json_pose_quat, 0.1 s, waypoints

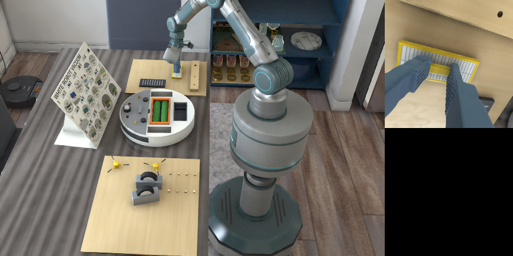R 426 -411 792, 0 15 -99, 3 99 15, 28. Base. Camera 337 1475 2103, 0 -74 -67, -100 -2 2
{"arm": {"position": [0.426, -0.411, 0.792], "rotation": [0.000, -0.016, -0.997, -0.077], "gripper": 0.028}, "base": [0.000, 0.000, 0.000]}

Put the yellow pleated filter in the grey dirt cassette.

{"arm": {"position": [0.425, -0.405, 0.833], "rotation": [0.001, -0.016, -0.997, -0.079], "gripper": 0.019}, "base": [0.000, 0.001, 0.000]}
